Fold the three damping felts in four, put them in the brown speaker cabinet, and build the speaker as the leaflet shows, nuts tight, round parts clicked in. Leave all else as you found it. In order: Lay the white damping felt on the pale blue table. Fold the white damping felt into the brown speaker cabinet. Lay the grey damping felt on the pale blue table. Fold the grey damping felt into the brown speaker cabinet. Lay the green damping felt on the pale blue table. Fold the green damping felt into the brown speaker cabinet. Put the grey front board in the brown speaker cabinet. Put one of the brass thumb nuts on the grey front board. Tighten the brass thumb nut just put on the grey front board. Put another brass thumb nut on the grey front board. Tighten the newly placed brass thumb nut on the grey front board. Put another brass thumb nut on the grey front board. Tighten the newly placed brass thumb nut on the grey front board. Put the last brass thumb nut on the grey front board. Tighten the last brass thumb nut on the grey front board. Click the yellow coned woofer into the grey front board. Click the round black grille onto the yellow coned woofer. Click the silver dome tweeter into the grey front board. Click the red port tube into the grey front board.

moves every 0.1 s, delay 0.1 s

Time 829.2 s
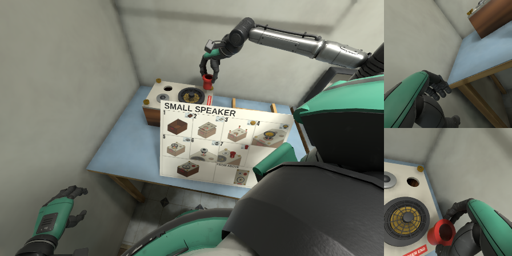C552 R522588392500600500445500583046t515516624i524577625m506577625r490543556l478542551e600535314 L419636275490591540521541411046t515483624i521423625m504423625r487423621l473421609e441588151 E465548

R459500506501497501500e476496521
R460500505501497500500e475496519
R462499506501497500500
R463502505500497500500
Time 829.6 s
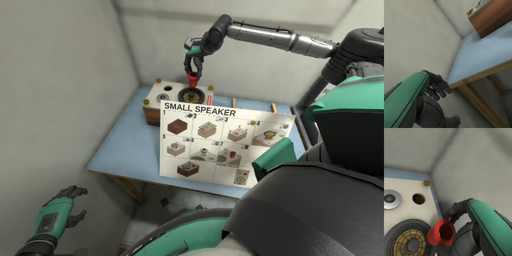C552 R507588394500600500441500581046t515516624i524577625m506577625r490543556l478542551e589534323 L419636275490591540522541411046t515483624i521423625m504423625r487423621l473421609e441588151 E465548

R464502505500497500500
R465502504
R466502504501498500500
R467503504501497501500
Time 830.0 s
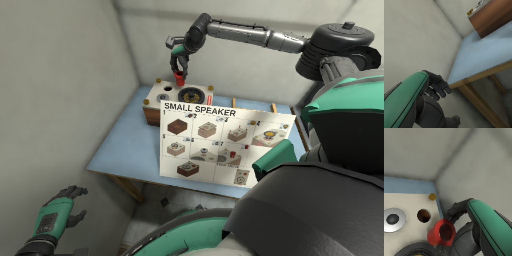C552 R491588397501600500438500578046t515516624i524577625m506577625r490543556l478542551e577535330 L419636275490591540521541411046t515483624i521423625m504423625r487423621l473421609e441588151 E465548

R469504504
R474505503500498500500
R480507502
R487509500501499500500
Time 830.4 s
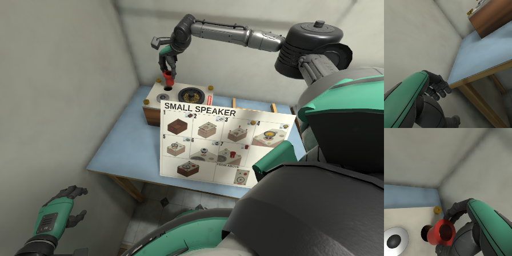C552 R479590399500600500435500576046t515516624i524577625m506577625r490543556l478542551e566536333 L419636275490591540522541411046t515483624i521423625m504423625r487423621l473421609e441588151 E465548

R494509499
R499508498
R500506498
R500504498
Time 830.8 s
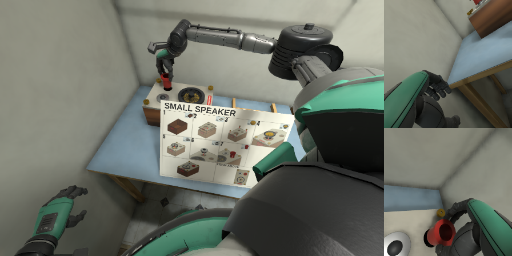C552 R476594399500600500435500576046t515516624i524577625m506577625r490543556l478542551e562537334 L419636275490591540521541411046t515483624i521423625m504423625r487423621l473421609e441588151 E465548

hold
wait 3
R500500499
R501500499
hold
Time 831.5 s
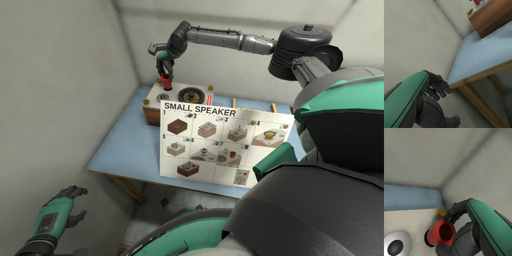C552 R476594400500600501435500576046t515516624i524577625m506577625r490543556l478542551e562538334 L419636275490591540521541411046t515483624i521423625m504423625r487423621l473421609e441588151 E465548

hold
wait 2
R499501498
R499503498
R499505497499500500500
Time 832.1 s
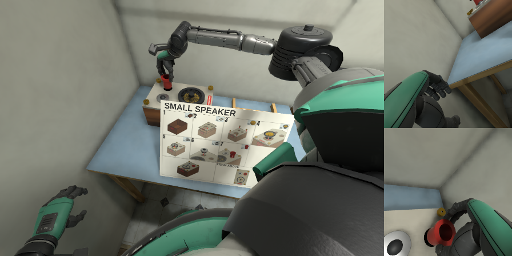C552 R477595400500600501435500576046t515516624i524577625m506577625r490543556l478542551e562538334 L419636275490591540521541411046t515483624i521423625m504423625r487423621l473421609e441588151 E465548

R500505497
R500505497
R500506498
R500507498
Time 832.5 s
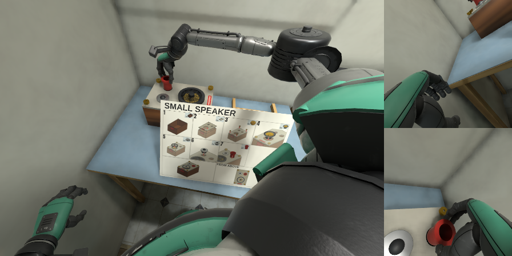C552 R477597399500600500435500576046t515516624i524577625m506577625r490543556l478542551e562538334 L419636275490591540521541411046t515483624i521423625m504423625r487423621l473421609e441588151 E465548

R499506498
R499506498e501499500
R499506498
R500506498
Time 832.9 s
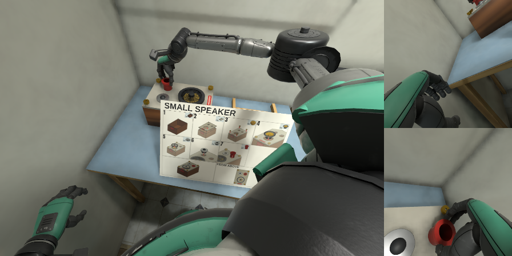C552 R477599399500600500435500576046t515516624i524577625m506577625r490543556l478542551e562539334 L419636275490591540521541411046t515483624i521423625m504423625r487423621l473421609e441588151 E465548

R500506498
R500506499
R499506498t503523496m499488497
R499506498
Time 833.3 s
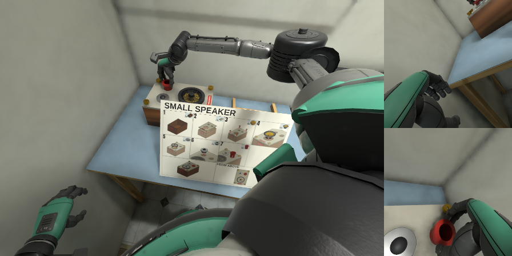C552 R477601399500600500435500576046t515516624i524577625m506577625r490543556l478542551e562539334 L419636275490591540521541411046t515483624i521423625m504423625r487423621l473421609e441588151 E465548

R500506498
R500506498
R500506498
R499506498
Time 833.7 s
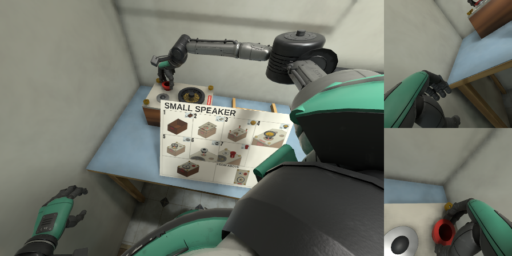C552 R477604399500600500435500576046t517516625i524577625m506576625r490543556l478542551e561540334 L419636275490591540521541411046t515483624i521423625m504423625r487423621l473421609e441588151 E465548

R500506498
R500506498t500523496m501489497
R500506499
R499505499
